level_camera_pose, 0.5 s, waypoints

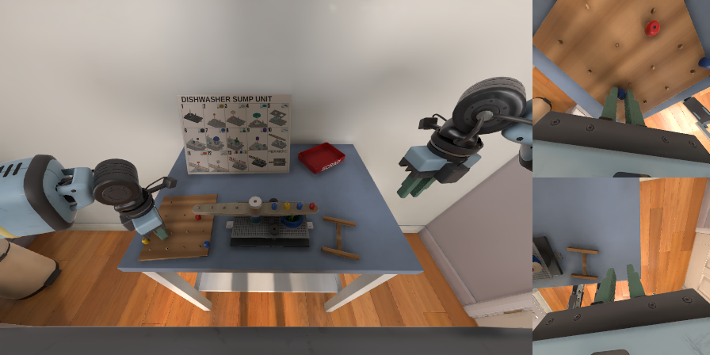R 342 329 271, 0 100 0, 99 0 11, 21. L -294 466 237, 0 100 0, 65 0 -76, 14. Base. Head 0 46. Camera 490, 0 72 69, 100 0 0
R586582318500600500599500511021 L427616309500600500565500424014 B500500500 E500500

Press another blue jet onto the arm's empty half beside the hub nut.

L453592313499600500584501445008
